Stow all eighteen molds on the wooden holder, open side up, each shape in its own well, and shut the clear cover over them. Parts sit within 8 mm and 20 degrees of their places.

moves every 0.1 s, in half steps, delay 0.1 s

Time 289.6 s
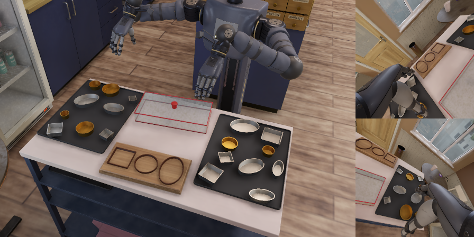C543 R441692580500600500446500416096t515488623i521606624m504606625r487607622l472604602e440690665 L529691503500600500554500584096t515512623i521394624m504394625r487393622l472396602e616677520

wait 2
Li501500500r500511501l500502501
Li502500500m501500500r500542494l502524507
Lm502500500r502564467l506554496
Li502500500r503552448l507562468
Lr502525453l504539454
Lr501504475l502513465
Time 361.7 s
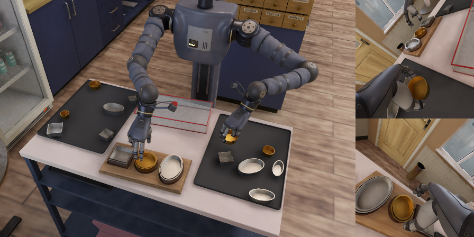C543 R470732459499600500468499405078t515500624i524593625m506594625r490540566l478539560e454703558 L558739485500600500575500567063t515493625i524414626m506414626r490459558l478459553e644697542

R454446576500494500500t500505501i500497501m500499500 L438490480499494499500t500488499r500499499l500499499
R450446583500494500500t500509501i499495501m500497500r500500498l501501498 L434490478500494500500
R449446585501494499500t500501500i500499500m500499500r500500501l501500500 L432492477500494500500
R449448587r500500501e429496548 L432492477499494501500r499499499
R447452589503496500500 L432492477499494501500
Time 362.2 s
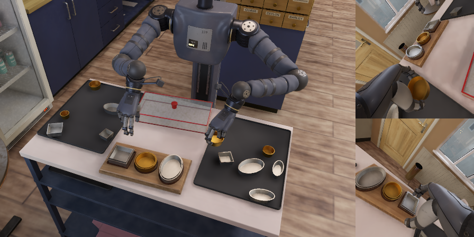C543 R458719479500600499473499404065t515508625i524587626m506589625r490540565l479539559e435707569 L541737479500600500571499570063t515493624i524414626m506414626r490458556l478458551e630701530

R446454590503494500500t500498500 L432494477500494500500
R446462593501494499500 L431496478500494500500
R444468594501494499500 L429494477497494500500
R443476596503494500500 L432496477499494499500
R441484597503494500500 L432496477500494500500
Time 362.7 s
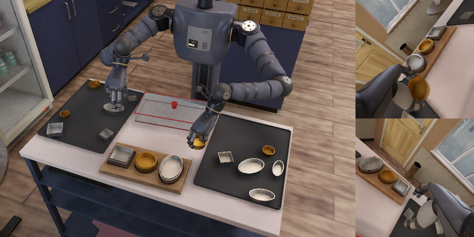C543 R443708504500600499477499403069t515505625i524589625m506589625r490540566l479539560e418707585 L522735473500600500567500574063t515493624i524414626m506414626r490458556l478458551e611703522

R441492597501494499500 L432498477499494501500
R441500597 L432498477499494501500e431490484
R441510597501496499500 L432498477
R441518597501494499500 L429498477499494501500
R443528596501494499500 L431500478500494500500
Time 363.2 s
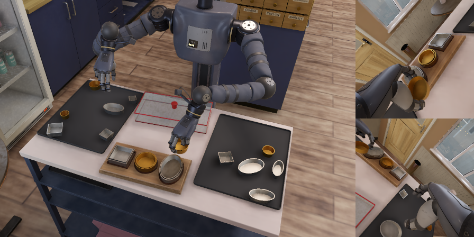C543 R428707530500600499481499402069t515505625i524589625m506589625r490540566l479539560e405709610 L504735466500600500563500577063t515493624i524414626m506414626r490458556l478458551e592701517

R446534590500496500500 L434500478499494499500
R456532575501496501500e485454636 L445500481
R467526558e495454603 L458500486499496501500
R474524548501496499500e509496572 L466500486499496501500
R471532551501496499500e527556550 L462504484499496501500
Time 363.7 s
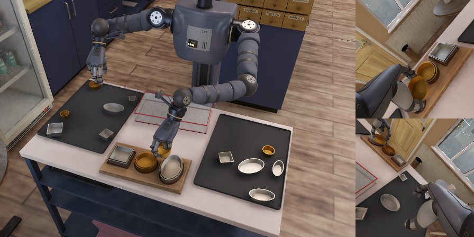C543 R415714552500600500485500401069t515505625i524589625m506589625r490540566l479539560e400701645 L487735461500600500560499580063t515493624i524414626m506414626r490458556l478458551e573698517

R460544565500496500500e546596544 L452504483499496501500
R450554578500496500500e558596555 L446504483500496500500
R449560585503496500500e562580560 L452502486500496500500
R453562583503496500500e563566556 L465504490
R457560576501496501500 L477504491497498500500
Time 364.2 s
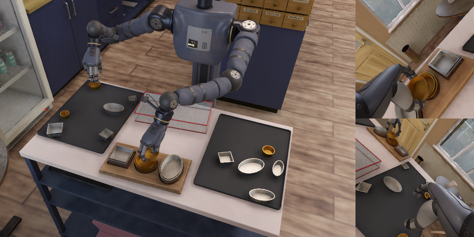C543 R404726569500600499490499401069t515505625i524589625m506589625r490540566l479539560e412722660 L475736457500600501557499582063t515493624i524414626m506414626r490458556l478458551e556694521

R461556566501496501500 L486504494
R469548554 L493502496499498501500
R476538541503498500500
R484528530
R490518518500498500500 L501500501
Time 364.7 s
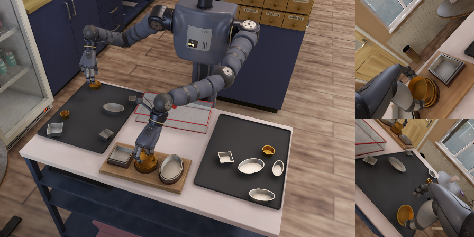C543 R394740586500600500493500400069t515505625i524589625m506589625r490540566l479539560e426732670 L471737456500600500556500583063t515493624i524414626m506414626r490458556l478458551e550693523

R496508507
hold
R500500500
Lt499488500i500505500r500499500
hold
